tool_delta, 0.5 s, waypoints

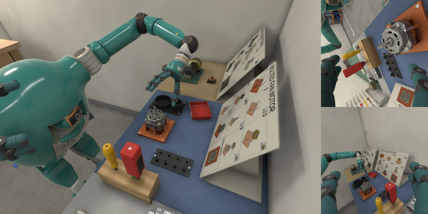R -251 176 205, 82 9 57, 55 16 -82, 126, tips 0 -75 146, 12 74 147, -12 74 147. L -16 411 536, -49 58 -64, 59 77 24, 126, tips 0 74 145, 12 -73 147, -12 -73 147. Base. Camera 1387, -4 66 75, 100 6 0

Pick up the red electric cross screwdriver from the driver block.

R500500499500500500500 L469439528450505585465t500482500i500523500m500522500 B500500500
